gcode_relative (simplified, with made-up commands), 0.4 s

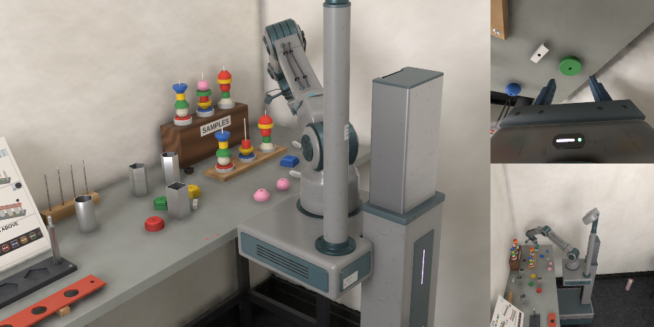R 499 -442 56, -33 -27 -90, 62 -78 1, 66. Base. Camera -842 1127 789, 67 -63 -39, -70 -71 -5

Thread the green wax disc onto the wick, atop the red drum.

G91 G1 X-0.7 Y1.8 Z-32.4
